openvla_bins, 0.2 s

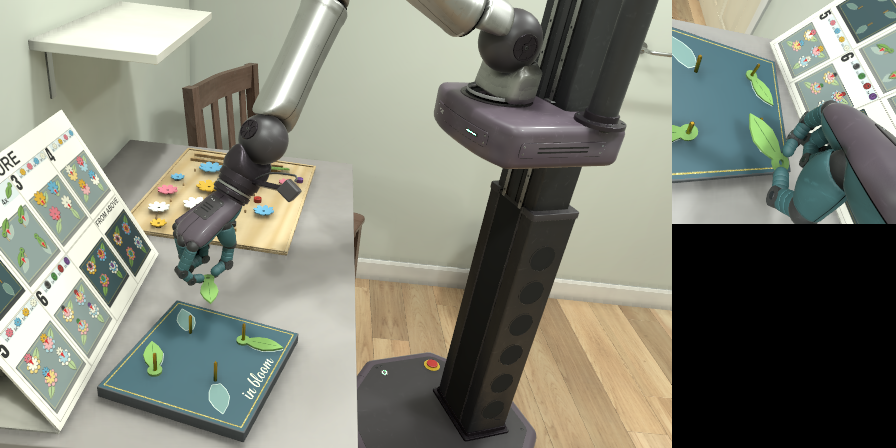R -203 88 914, -10 87 48, -72 27 -64, 5, tips 18 32 107, 18 60 108, 6 44 65, -10 42 58, -21 41 52. Base. Camera 1429, 11 -87 -48

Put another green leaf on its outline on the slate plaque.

136 144 100 129 123 124 0 128 128 128 128 128 128 128 128 128 128 128 128 128 128 128 128 128 128
